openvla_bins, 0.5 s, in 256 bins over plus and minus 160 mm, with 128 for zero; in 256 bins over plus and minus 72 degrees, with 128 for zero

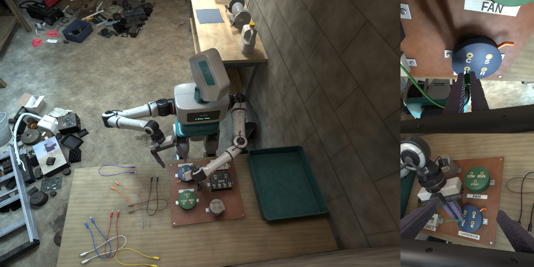R -150 166 1228, 38 76 52, -92 31 23, 128. L -66 238 1397, -24 4 97, -92 30 -24, 11. Base. Camera 1411, 6 -51 -86

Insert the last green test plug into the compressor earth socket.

128 128 128 128 128 128 255 128 133 136 128 128 128 0 128 128 128
